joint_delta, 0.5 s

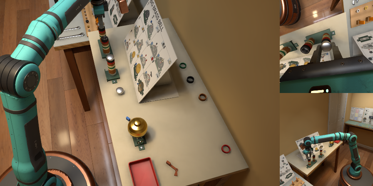R joints -34 15 77 0 87 58, 686 420 138, 0 1 -100, 41 91 0, 34. Camera 266 -535 959, 33 48 -81, 82 -57 0

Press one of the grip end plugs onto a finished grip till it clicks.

R500501522500477500466
